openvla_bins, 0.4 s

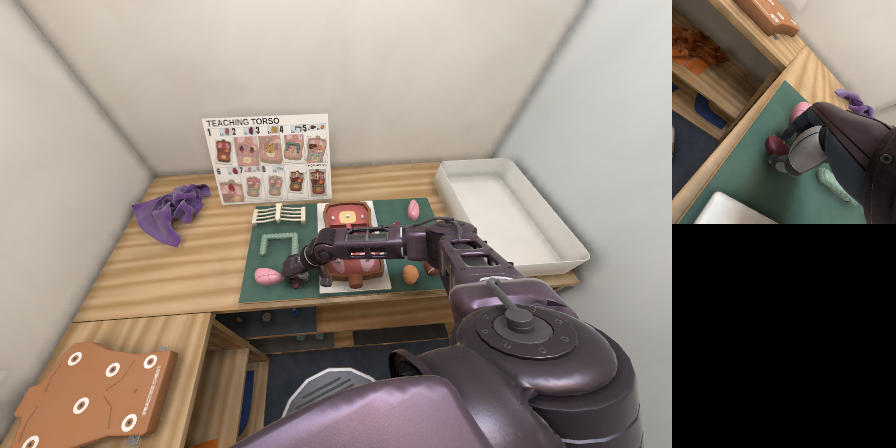R -116 169 694, -1 61 79, -100 3 -3, 11, tips 13 22 104, 13 56 105, 5 37 61, -8 34 54, -18 33 49. Base. Camera 676, 0 -61 -79

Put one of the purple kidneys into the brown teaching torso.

136 99 103 128 128 128 0 127 128 128 128 128 128 128 128 128 128 128 127 128 128 127 128 128 128
